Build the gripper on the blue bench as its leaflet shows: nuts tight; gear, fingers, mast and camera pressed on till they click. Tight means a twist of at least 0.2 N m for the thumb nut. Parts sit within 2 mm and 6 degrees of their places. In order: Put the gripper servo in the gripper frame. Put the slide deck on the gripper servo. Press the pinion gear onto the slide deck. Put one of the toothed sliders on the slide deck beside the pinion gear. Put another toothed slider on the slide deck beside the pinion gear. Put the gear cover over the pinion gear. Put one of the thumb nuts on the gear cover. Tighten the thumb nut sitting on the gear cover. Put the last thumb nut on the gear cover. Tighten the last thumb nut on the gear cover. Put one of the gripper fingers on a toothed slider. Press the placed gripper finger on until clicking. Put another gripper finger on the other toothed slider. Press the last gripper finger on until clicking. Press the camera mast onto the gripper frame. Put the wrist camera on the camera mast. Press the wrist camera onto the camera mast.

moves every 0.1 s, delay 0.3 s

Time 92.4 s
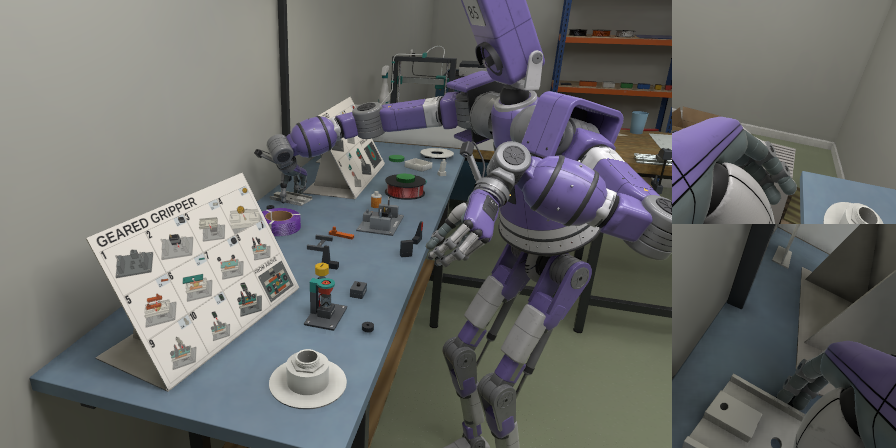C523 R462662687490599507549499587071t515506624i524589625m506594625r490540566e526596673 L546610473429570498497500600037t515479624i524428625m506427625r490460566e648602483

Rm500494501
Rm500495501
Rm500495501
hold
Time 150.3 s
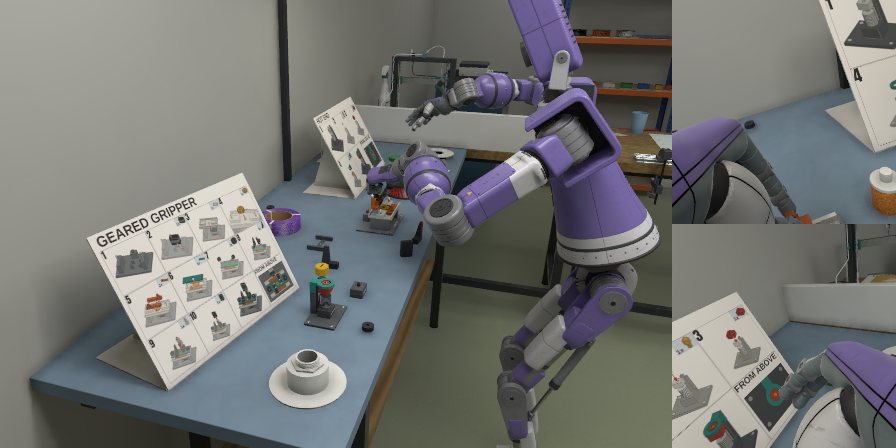C523 R566609723430571497496500600082t515498624i524595625m507596625r490540566e672581724 L532645641495592540594517471000t516463624i516446625m506456567r490458559e565624541

L502502499500500498500e498496498
L500501499499500496500e496495500
L498501500498500494500
L497502501498500493500
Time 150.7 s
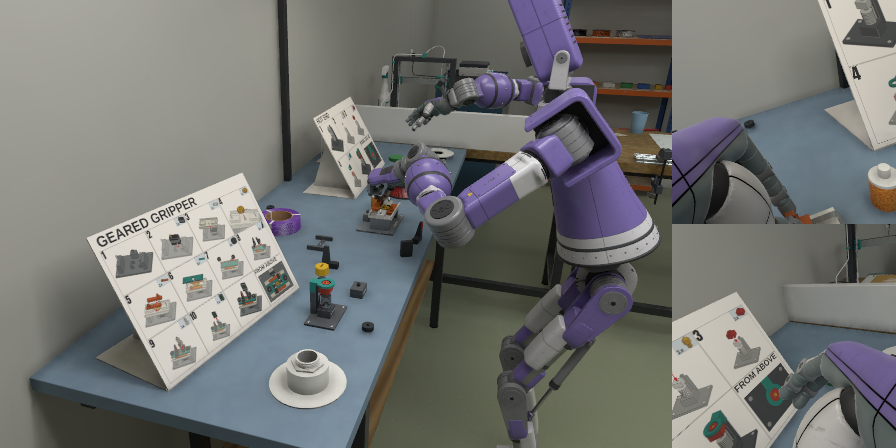C523 R566609723430571497496500600082t515498624i524595625m507596625r490540566e672581724 L533646641495592540594518471000t516463624i516446625m506456567r490458559e566625541

L497503501498500493500
L498503501498500494500
L498502501
L499502501
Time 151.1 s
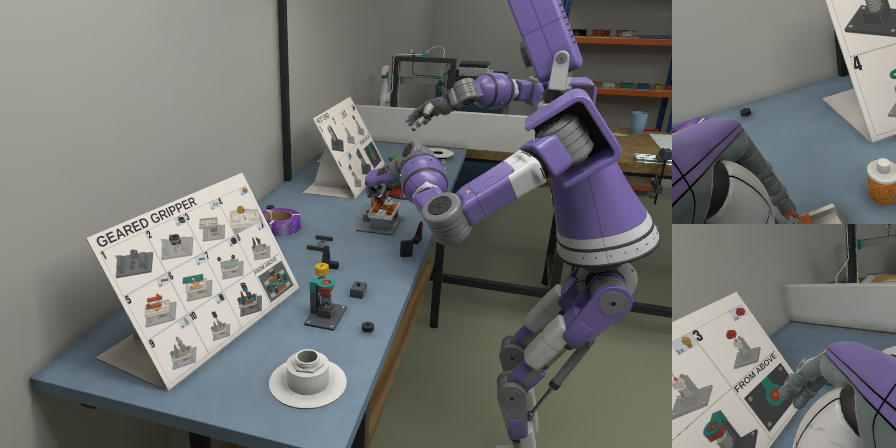C523 R566609723430571497496500600082t515498624i524595625m507596625r490540566e672581724 L532647641503593538595509471000t516463624i516446625m506456567r490458559e564623542

hold
hold
R499506502500501497500t500503500i500497500m500497500 Lt500496499i500503499
R498512504500503493500t500509500i500491500m500492500 Lt500499500i500501500
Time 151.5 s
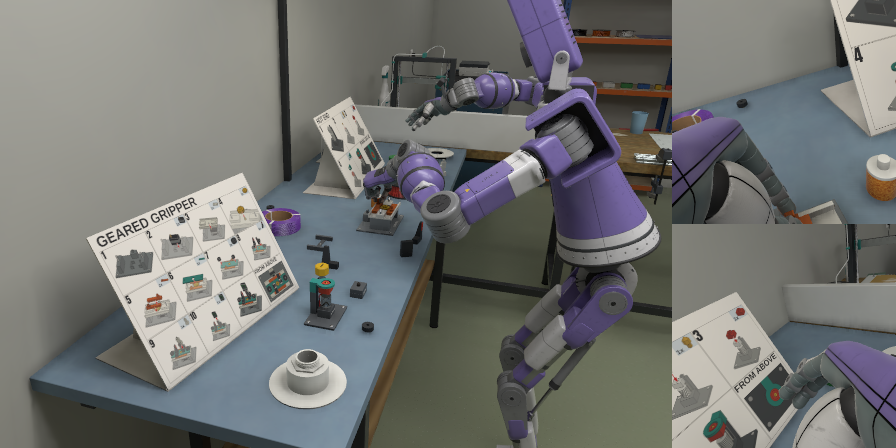C523 R566609723430571497496500600082t515498624i524595625m507596625r490540566e672581724 L532648641507593537595505470000t516463624i516446625m506456567r490458559e564622543

R495521507500505488500t500512500i500487500m500488500 Lt500501500i500499500
R493528510499507485500t500508500i500495500m500493500 L499500499t500502500i500499500
R493533512499508483500t500506500i500497500 L499498499t500502500i500498500
R493533512499508482500t500501500i500498500m500498500 L499494499t500503500i500497500
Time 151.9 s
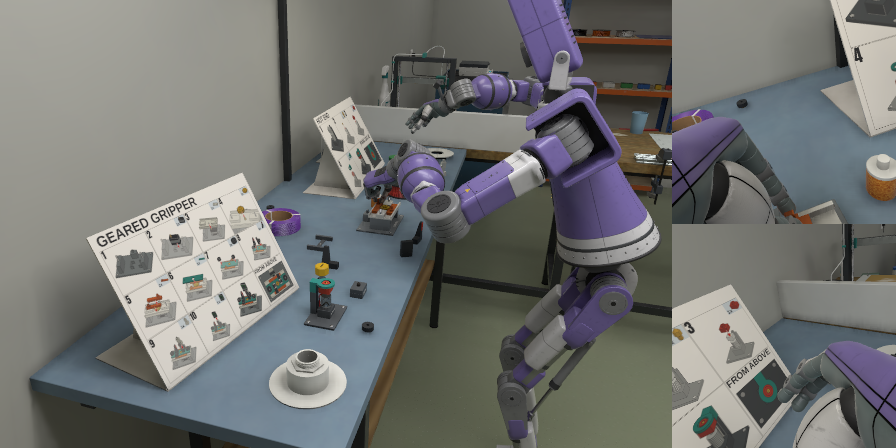C523 R566612724433574499498500600075t515502624i524591625m507592625r490540566e669581724 L532648641507593537595505470000t516463624i516445626m506456567r490458559e564622543

R493533512499508482500t500501500i500498500 L500485497t500505500i499493500m500500501r500500501
R493534512498508481500t500509500i500495500m500494499r500501499 L499478493i499493500m500500502r500501504
R493534513497508482500t500502500i500498500m500498500r500501500 L497475486501497499500m500499504r500501505
R493535513496508482500t500505500i500497500m500497500e462505492 L495473478502494499500r500501504e497487483
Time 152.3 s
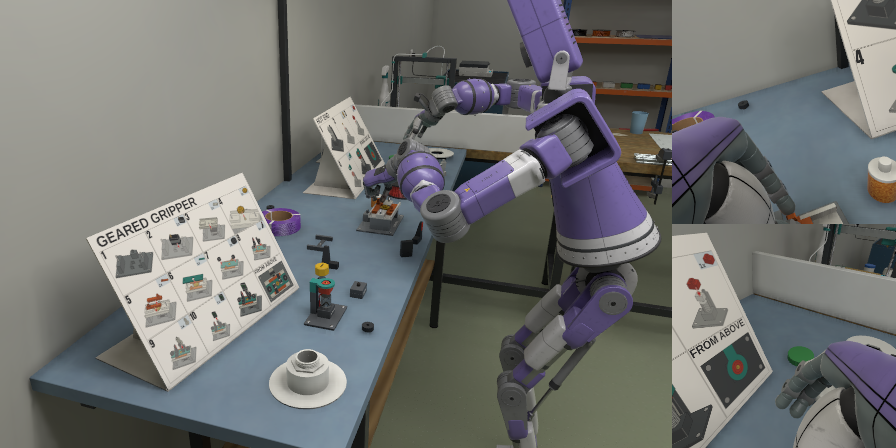C523 R563627730456590504511501599058t515511624i524583625m507584625r490540566e656583725 L532646641507593536595505470002t516466624i516443625m506456567r490458559e563622543

R493533513496508483500t500497500i500501500m500501500r500500501 L492478467503489499500m500500502r500501503e501489474
R493532512497508483500 L490482457505485499500i500499500m500500502
R495526509497506487500i500501500 L490486451506483498500m500500502
R496516506498504492500t500499500 L489485450506482499500m500500502
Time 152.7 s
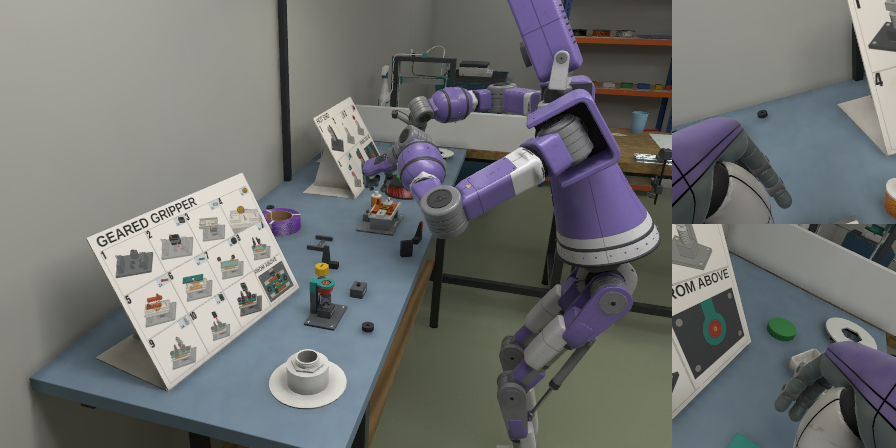C523 R561643735482598503523501597049t515516624i524580625m507580625r490541566e640586722 L530635633505592539597505477009t516470624i515436626m506456571r490459565e562618539

R499507504500502496500 L489486450506481499500t499501500
R500503501 L489486450506481499500m500501501e515489464
R500500500500500500500 L489487451506482500500e516486465
L488486451506481501500e518486466
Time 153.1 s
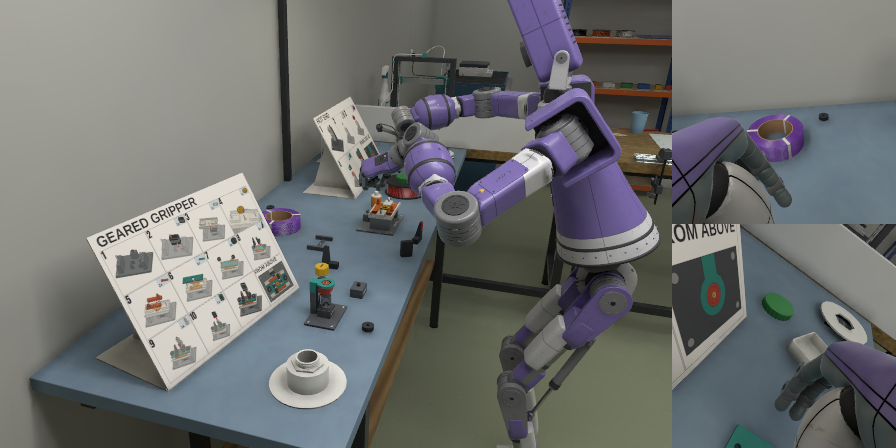C523 R560652739500600500530501595053t515513624i524581625m507581625r490541566e627590718 L525628613495588547600504503009t516470624i516435626m506456573r490460566e566615523

L488487452506482501500e518486469
L488486451506481501500e519483470
L488487451506481502500
L488486451505481503500
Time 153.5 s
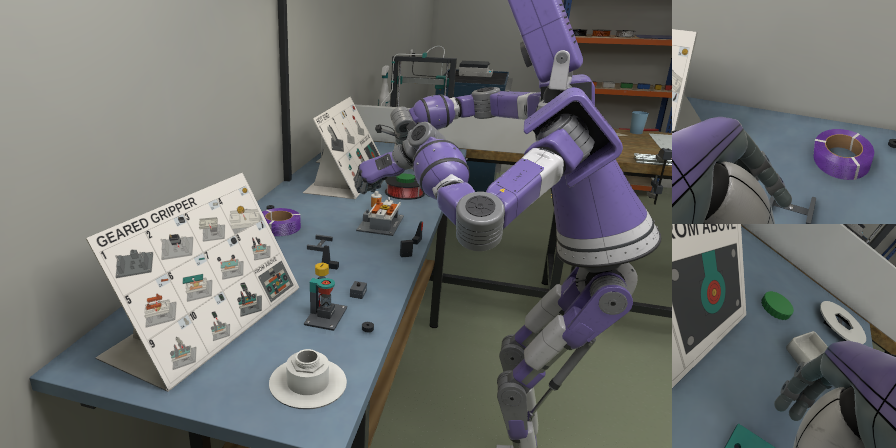C523 R560652739500600500531500595053t515513624i524581625m507581625r490541566e626590717 L520622592480583552595503531010t515471624i516435626m506457574r490460566e574610508

L489487450505481503500
L491487452505482503500
L491487454505482503500
L492488457504483503500
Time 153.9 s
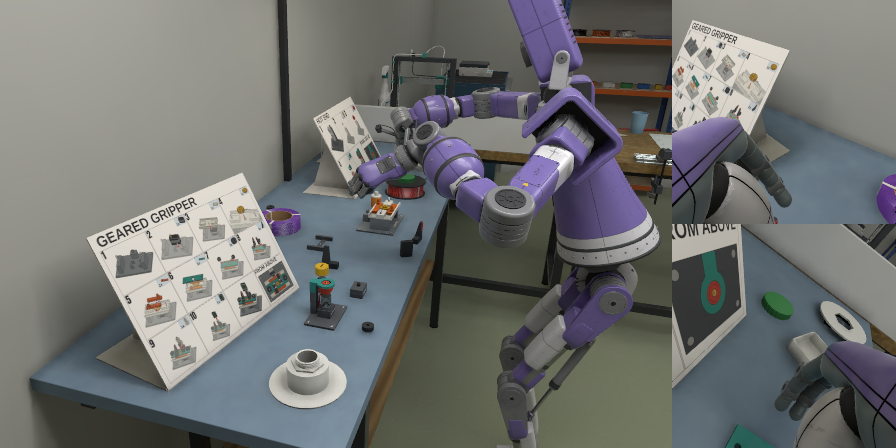C523 R560653739500600500531500595053t515513624i524581625m507581625r490541566e626590717 L514616570463578551583502556010t515471624i516435626m506457574r490460566e583603496

L493490466503487503500
L496494478502492502500
L498497489501495501500
hold
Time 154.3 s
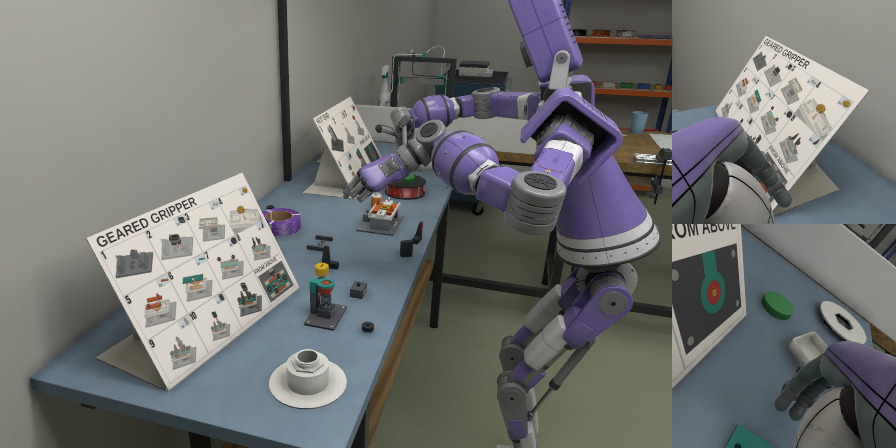C523 R560653739500600500531500595053t515513624i524581625m507581625r490541566e626590717 L510611551447572545566501575010t515471624i516435626m506457574r490460566e592592487

hold
hold
R500506500 L500500500
R500514500
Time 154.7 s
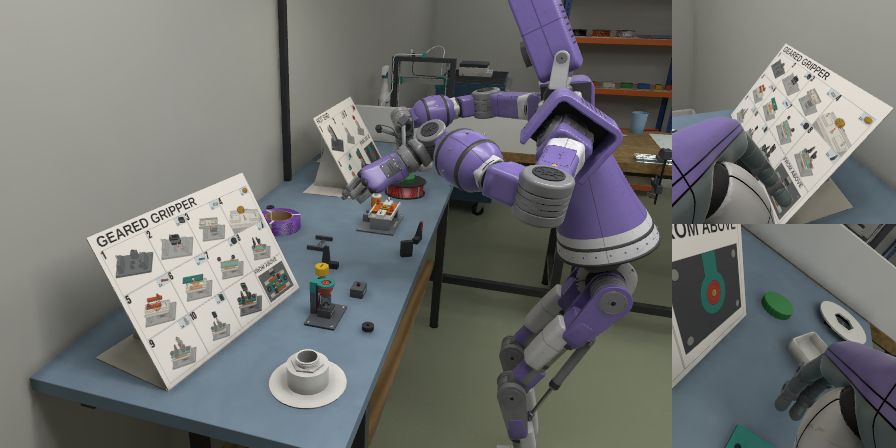C523 R560653739500600500531500595053t515513624i524581625m507581625r490541566e626590717 L509609547444570543561500579010t515471624i516435626m506457574r490460566e594588485

R500521500
R499522500
R500517500
R500510500
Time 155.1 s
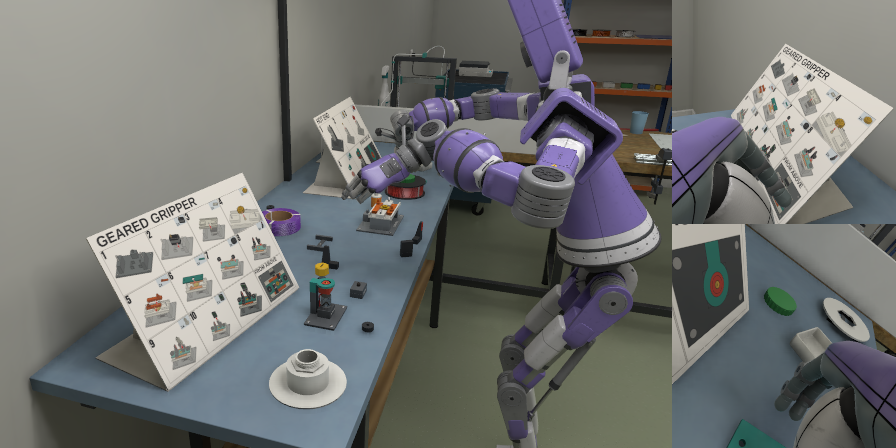C523 R560657739500600500531500595053t515513624i524581625m507581625r490541566e626591717 L509609547444571543561501579010t515471624i516435626m506457574r490460566e594588485

R500505500
hold
hold
hold
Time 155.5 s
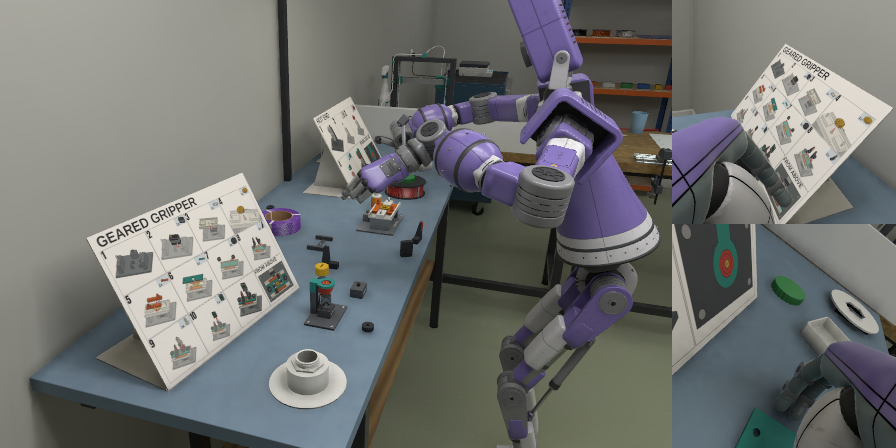C523 R560662739500600500531500595053t515513624i524581625m507581625r490541566e625594716 L509609547444571543561501579010t515471624i516435626m506457574r490460566e594588485

Rt500503500i500497500m500498500
Rt500505500i500495500m500495500
hold
Ri500495500m500496500
Rt501505500i500495500m500496500
Ri500495500m500496500
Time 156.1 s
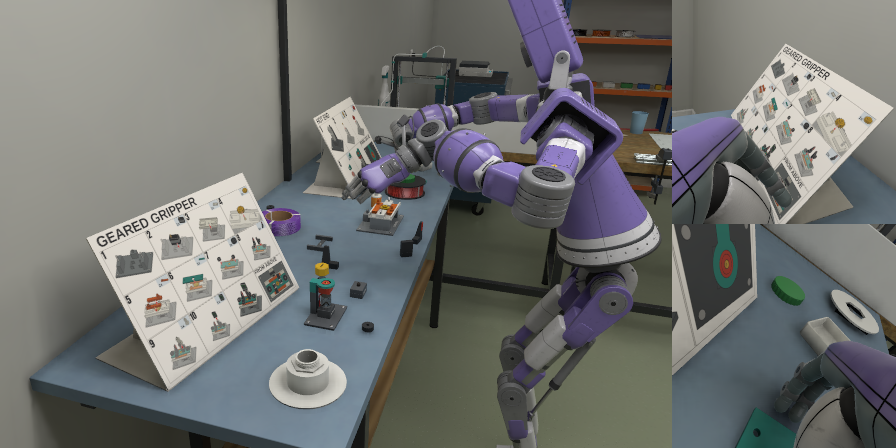C523 R560662739500600500531500595049t515514624i524579625m507578625r490541566e625594716 L509609547444571543561500579010t515471624i516435626m506457574r490460566e594588485

Rt500505500i500495500m500496500
Rt500505500i500495500m500496501
Rt500505500i500495500m500496501
Rt500506500i500495500m500495500
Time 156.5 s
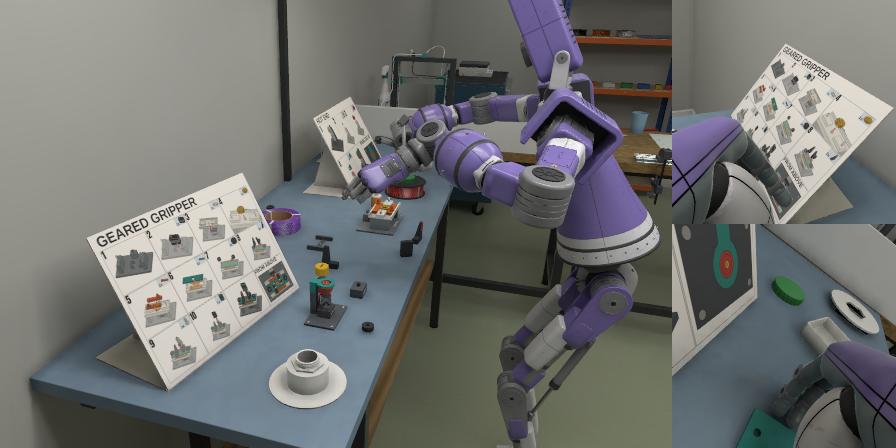C523 R560662739500600500531500595042t515516625i524575625m507573625r490541566e625594716 L509609547444571543561500579010t515471624i516435626m506457574r490460566e594588485

Rt500506500i500495500m500494500
Rt500501500i500495500m500499500
Rt500504499i500499499m500499499
Rt501508498i499498499m500497499r500500499
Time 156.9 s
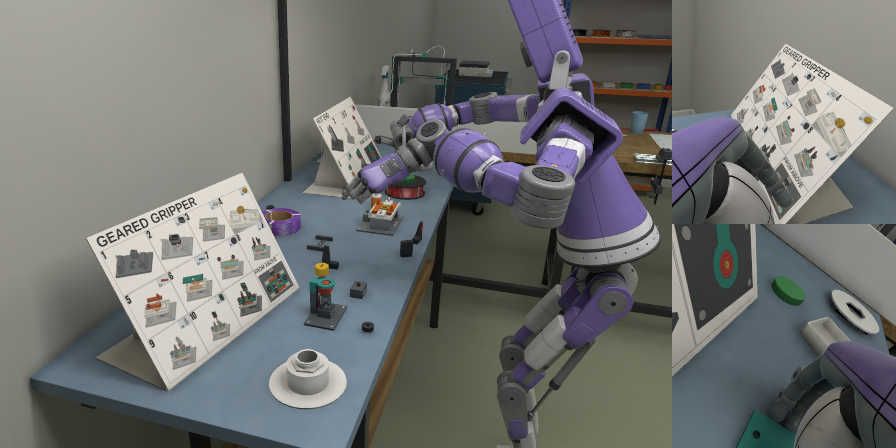C523 R560662739500600500531500595035t515519625i524569626m507569626r490541566e625594716 L509609547444571543561500579010t515471624i516435626m506457574r490460566e594588485

Rt501511498i499497499m500496499r500500497
hold
Rr500500497
Rr500500497
Rr500500497
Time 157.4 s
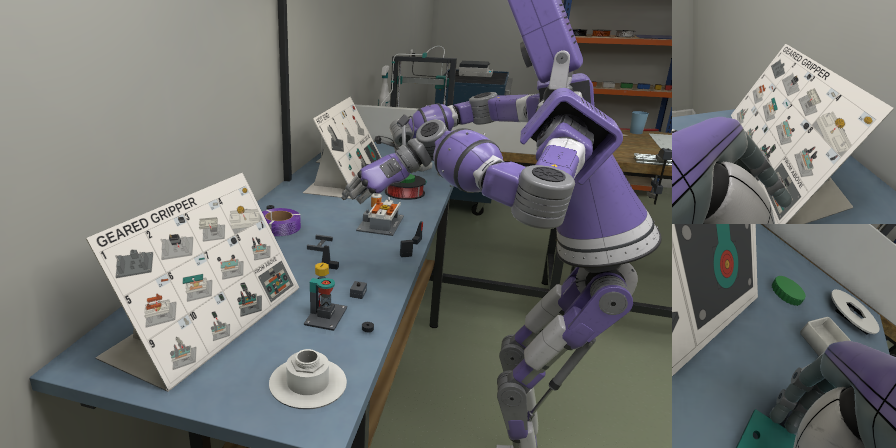C523 R560662739500600500531500595033t515520624i524568625m507568625r490541564e625594716 L509609547444571543561500579010t515471624i516435626m506457574r490460566e594588485

hold
R501503502500498500500t500509499r500501497
R502503504500495500500
R504503508500492500500
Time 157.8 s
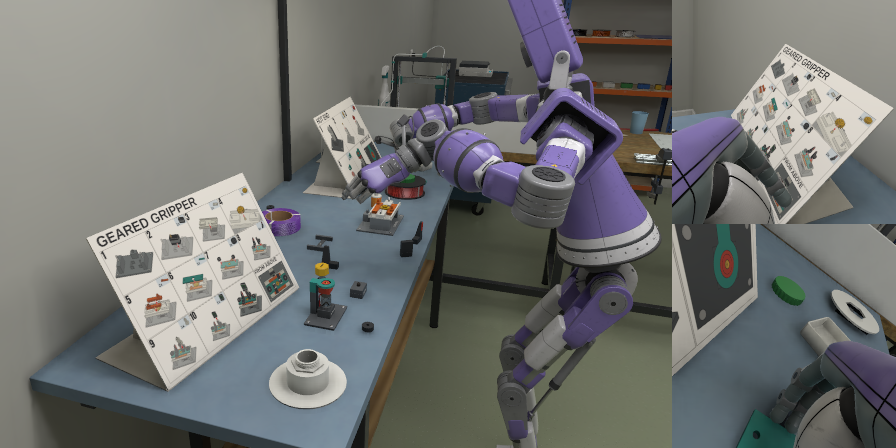C523 R560662739500600500531500595033t515520624i524568625m507568625r490541560e625594716 L509609547444571543561501579010t515471624i516435626m506457574r490460566e594588485

R505503511500490499500
R504503510500490499500
R503503507500493500500
R502503503500496500500
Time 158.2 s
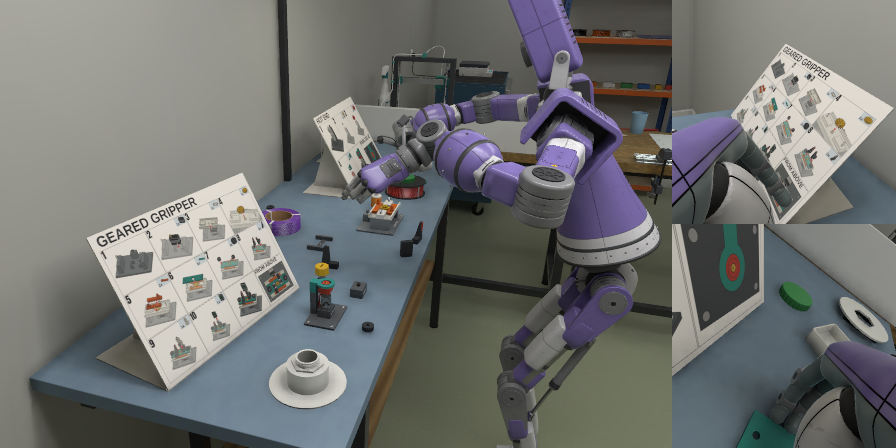C523 R560662741499600500522500597032t515520624i523567625m507567625r490542558e627594717 L509609547444571543561500579010t515471624i516435626m506457574r490460566e594588485

hold
hold
hold
Rt500504500i500499500m500498500
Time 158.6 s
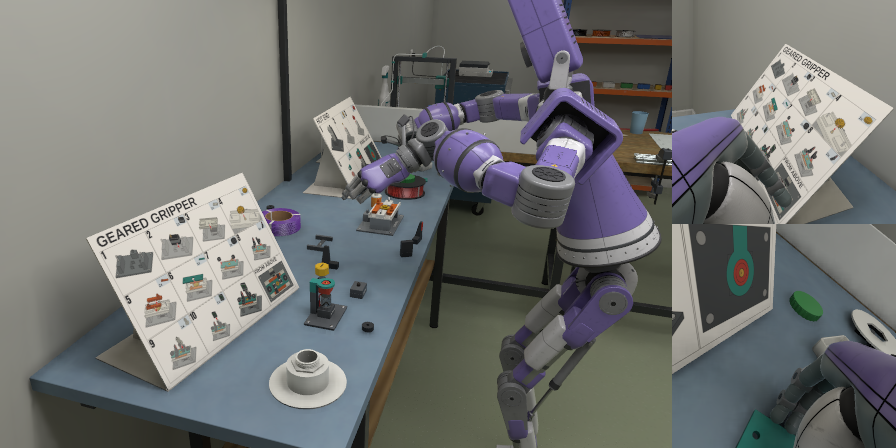C523 R561662743500600500514500599032t515520624i523567625m507567625r490542558e631593719 L509609547444571543561500579010t515471624i516435626m506457574r490460566e594588485

Rt501500500i500499500m500499500
Rt500499500i500501500m500501500
Rt500499500i500502500m500502500
Rt500498500i500503500m500503500
Rt500497500i500504500m500504500
Rt500491500i500512500m500513500r500499503
Rt500489500i500514500m500515500r500499505
R501503500t500490500i500513500m499513500r500499506
Ri500509500m499508500r500500504
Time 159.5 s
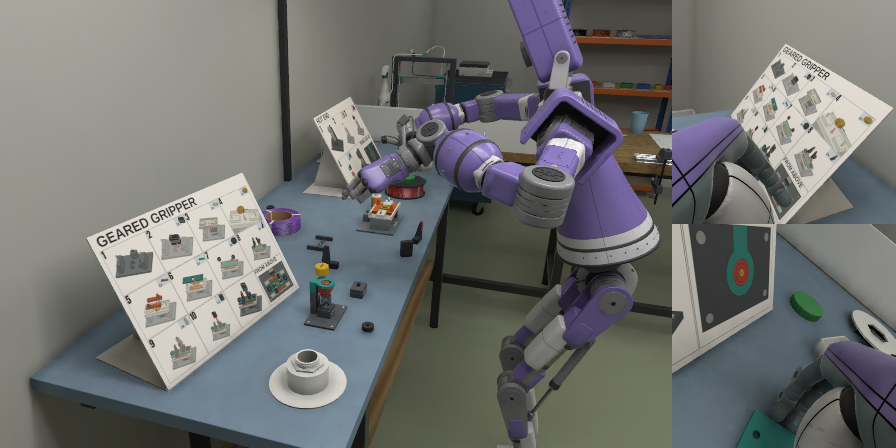C523 R561662743500600500514500599037t515518624i523570625m507570625r490542558e631593719 L509609547444571543561500579010t515471624i516435626m506457574r490460566e594588485

Rt500501500r500500503
Rt500504500i500501500m500502501
R501500501t500509499i500495500m500497500r500499500
R501497501t500510499i500494500m500495500r500500497
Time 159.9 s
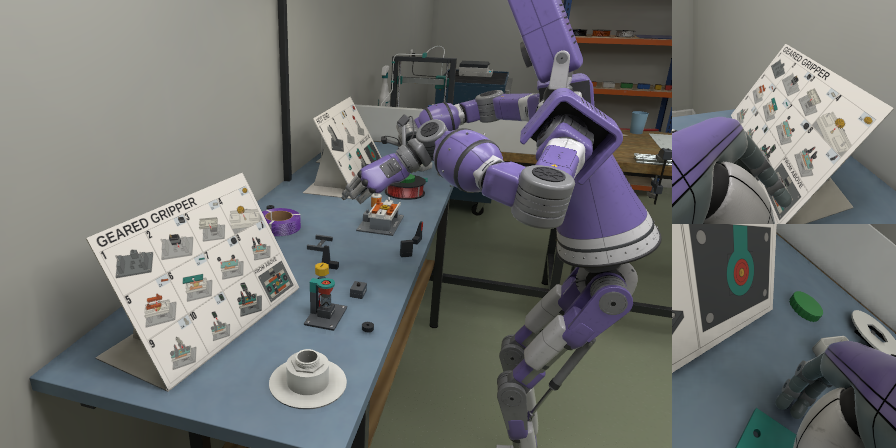C523 R561662743500600500514500599062t515507624i523584625m506584625r490540564e631593719 L509609547444571543561500579010t515471624i516435626m506457574r490460566e594588485

R500489500t500507500i500495500
R500479500t500505500i500496500m500496500r500500497
R500477500t500496501i500501501m500500501r500500503
R500483500i500502500
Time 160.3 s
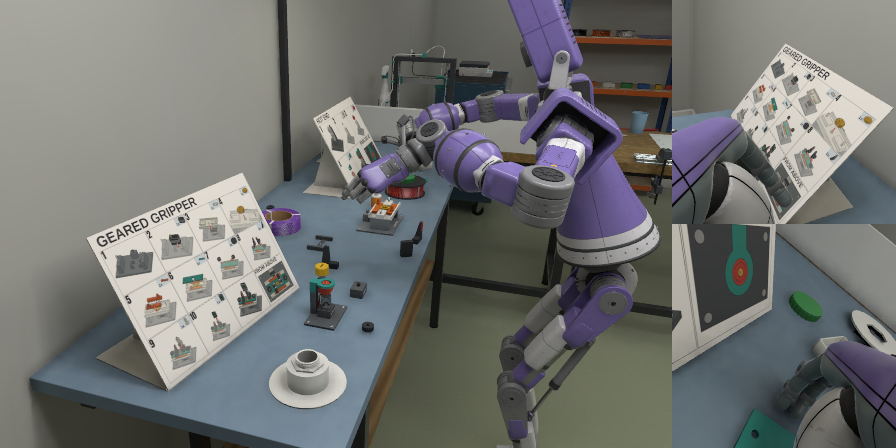C523 R561662744500600500514500599052t515515624i523581625m506583625r490540564e631593719 L509609547444571543561500579010t515471624i516435626m506457574r490460566e594588485

R500490500
R500496500
hold
hold
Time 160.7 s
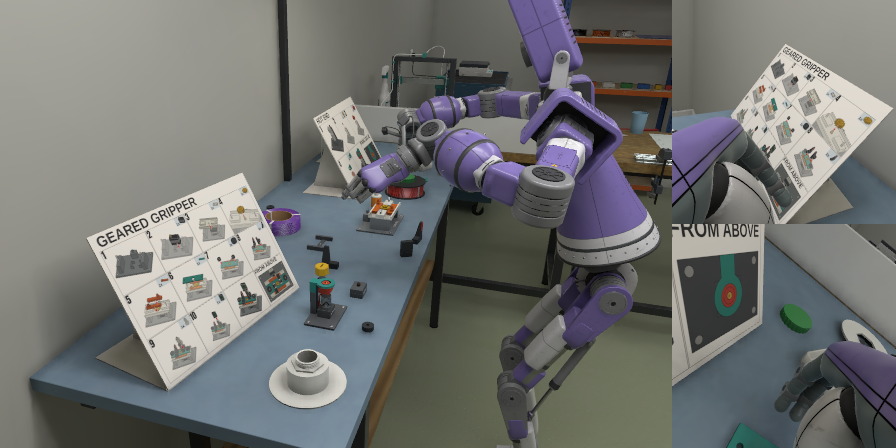C523 R561654743500600500513500599051t515514625i523580626m506581625r490540565e632590720 L509609547444571543561501579010t515471624i516435626m506457574r490460566e594588485

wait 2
Rt500497500i499504501m500495498
Rt500490501i497510502m499482489
Rt500485500i495519500m499469471
Rt501482499i495518498m500470458
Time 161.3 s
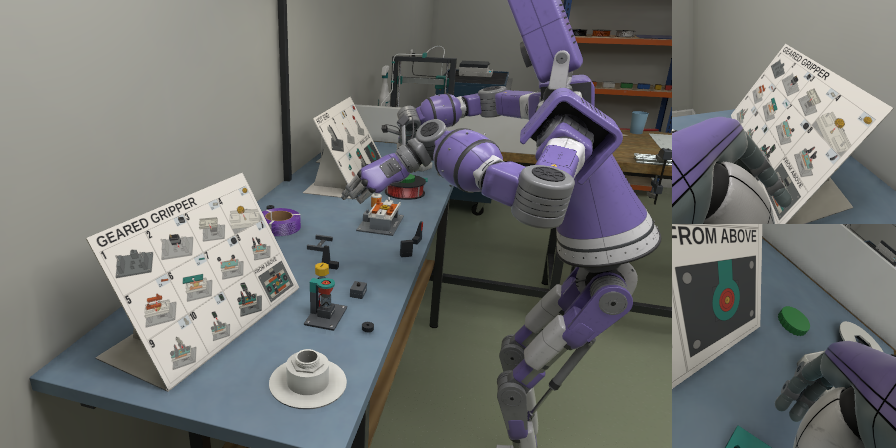C523 R561653743500600500514500599053t515513625i523581625m506581625r490540566e632589720 L509609547444571543561501579010t515471624i516435626m506457574r490460566e594588485

Rt500486498i495509498m501485466
Rt500491498i498505498m501497483
Ri498502499m501499492
hold
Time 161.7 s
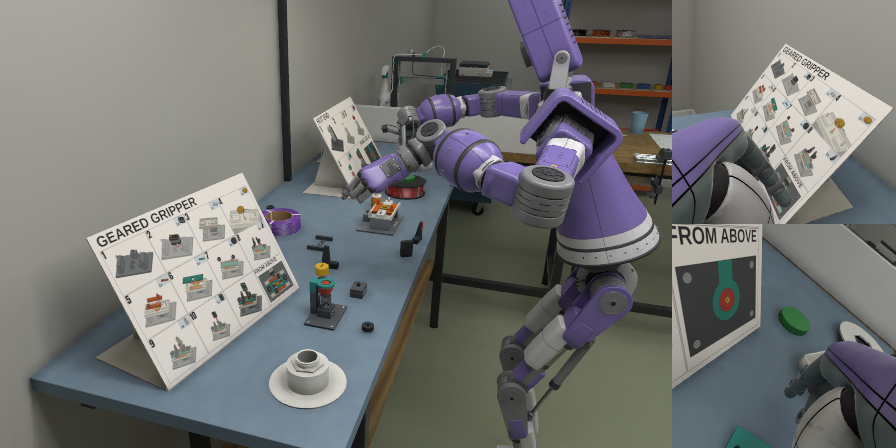C523 R561653743500600500514500599065t515494625i518603625m505545587r490540566e632589720 L509609547444571543561501579010t515471624i516435626m506457574r490460566e594588485

hold
R508504498t500506501i500498500
R516508496t500512501i500492501
R520511495500501500500t500514500i500489500
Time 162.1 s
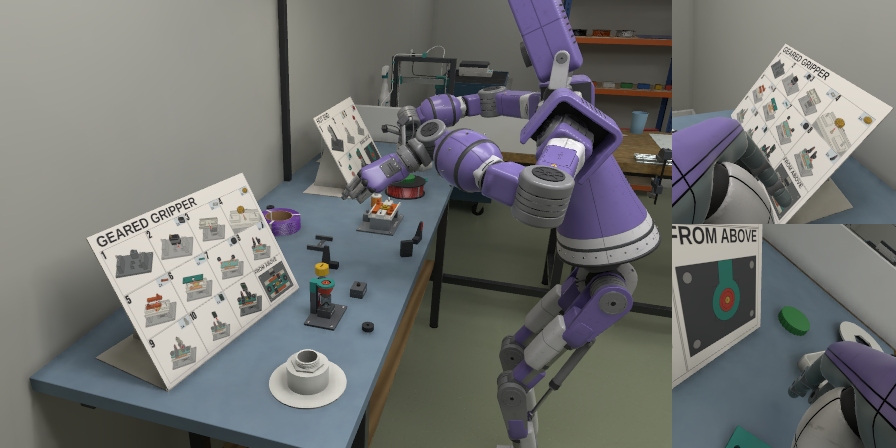C523 R561653743500600500514500599070t515488623i515603625m506544574r490540566e632589720 L509609547444571543561501579010t515471624i516435626m506457574r490460566e594588485

R519510496t500512495
R512506498t500511489i500496497
Rt501511484i500494489
Rt500505491i501489483
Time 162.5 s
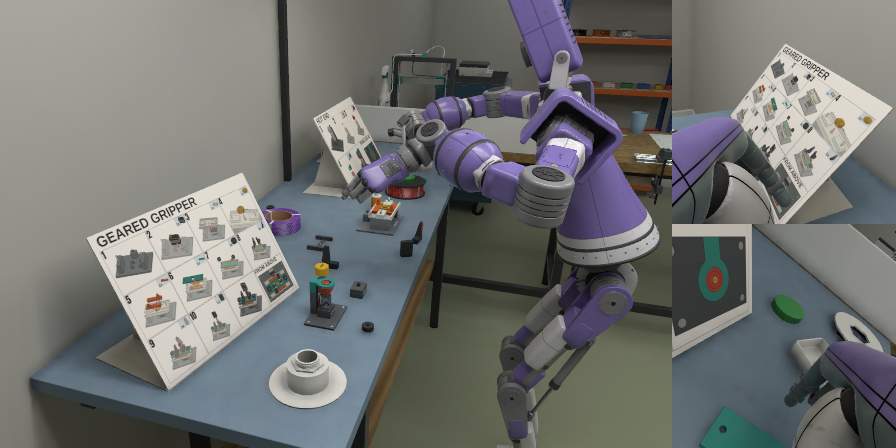C523 R568656742500600500514500599050t515502624i515591627m506543574r490540566e637590721 L509609547444571543561501579010t515471624i516435626m506457574r490460566e594588485

Ri500493490
Rt500505497i500500503m500500499r500500499
R500501500t500502497i500500498m499500500r500500501
R500507500t499500501i500498497m499500500r500499500
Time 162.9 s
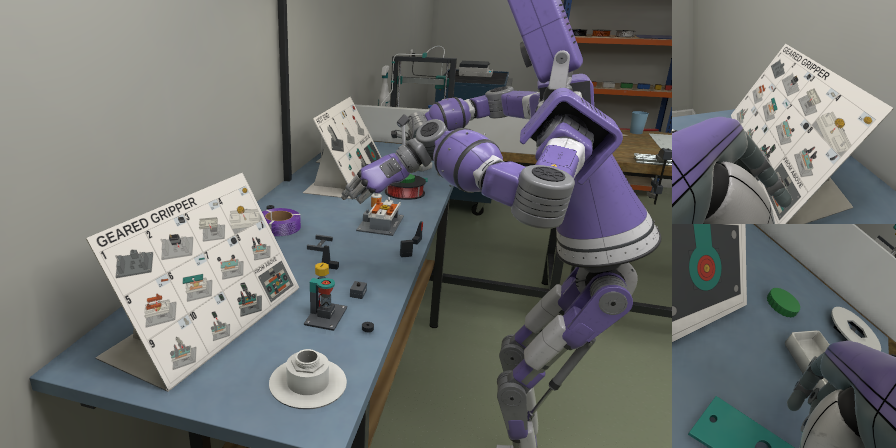C523 R570657741500600500514500599033t516514610i516579612m506543574r490540566e640590722 L509609547444571543561501579010t515471624i515435626m506457574r490460566e594588485

R500513500t499502501i500495495m500500497r500500497
R500520500t500499499i500501498m501500500r500500499
R500523500t501502498i500500501
R500518500t501503498i500499500m500500498r500501498
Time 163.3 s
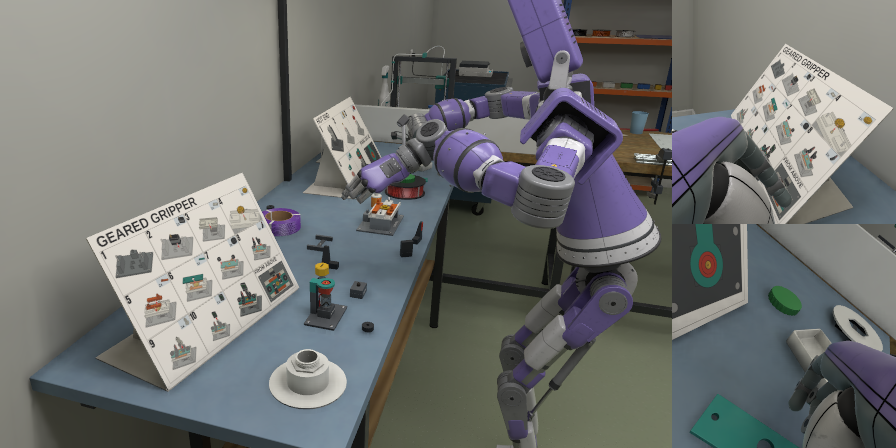C523 R570659741500600500514500599030t515516609i516578611m505543574r490540566e639591722 L509609547444571543561501579010t515471624i516435626m506457574r490460566e594588485

R500510499t500499500i500500498m500500501r500500501
R500505499i500501498
Ri500502498
Rt500498500r500500501
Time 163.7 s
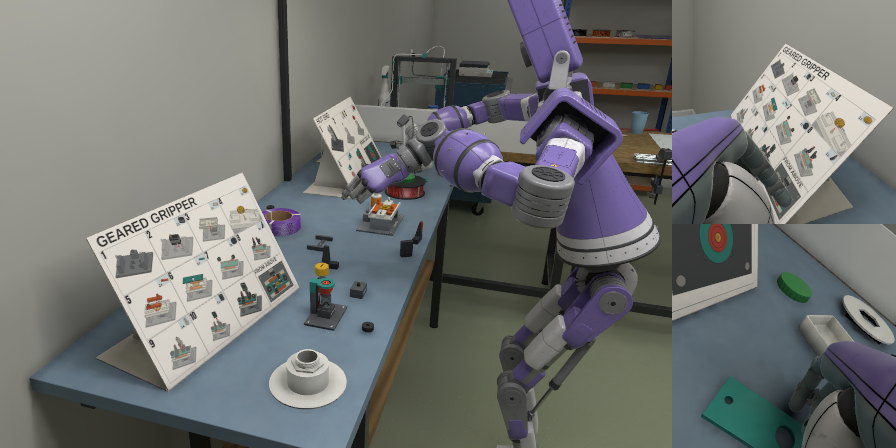C523 R570666742500600500514500599027t516518607i516577609m506543572r490541563e638594721 L509609547444571543561501579010t515471624i516435626m506457574r490460566e594588485

hold
Rt501503500i500497501
Rt501504500i500494501
hold
Rt501503500i501495501
Ri501495501
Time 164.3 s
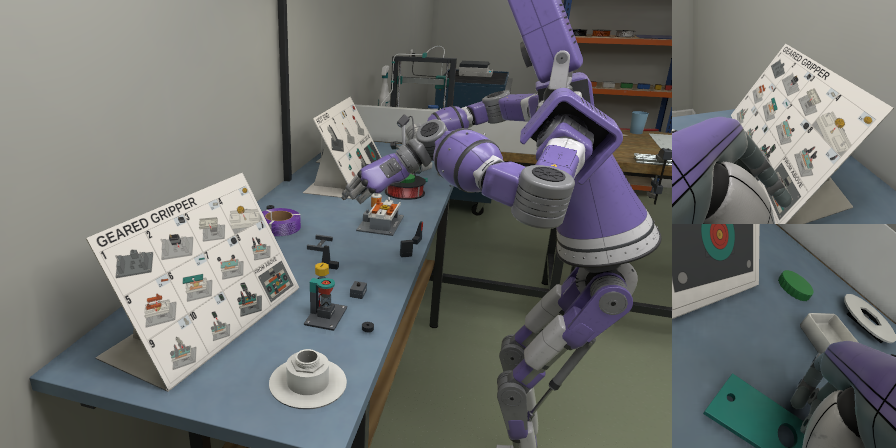C523 R570667741500600500514500599028t516518607i516578607m506543574r490540566e638594721 L509609547444571543561500579010t515471624i516435626m506457574r490460566e594588485

Rt500502500
Rt500499500i500499500
Rt500501499i500498499m500500497r500500498
Rr500500497
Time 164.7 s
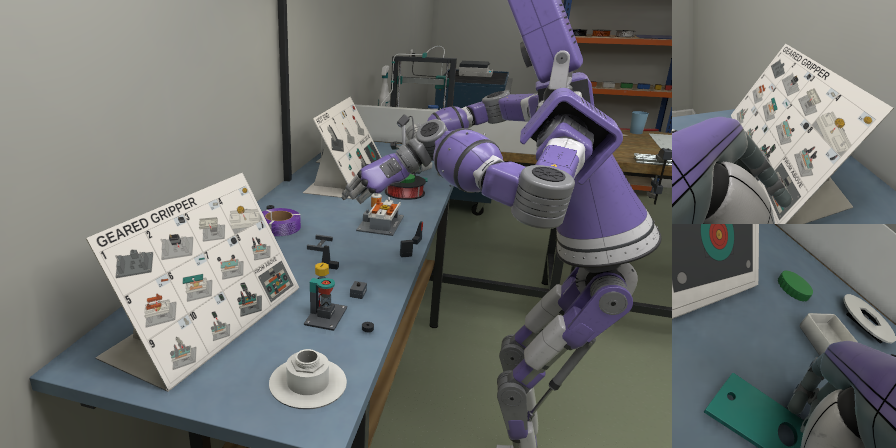C523 R570667742500600500514500599021t517521607i517572607m506543574r490540566e638594721 L509609547444571543561501579010t515471624i516435626m506457574r490460566e594588485

Rt500504499i500496500m500500497r500500497
Rm500500497r500500497
Rm500500497r500500497
Rm500500497r500500497
hold
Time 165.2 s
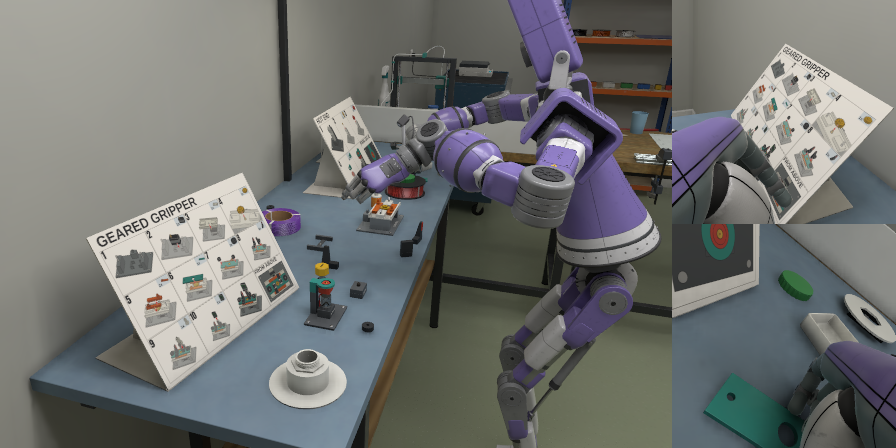C523 R570667741500600500514500599021t517522606i517571607m506543571r490540563e638594721 L509609547444571543561501579010t515471624i516435626m506457574r490460566e594588485

R500500500m500500497r500501498
R500498500
R500495500
R500490500m500501499r500501499
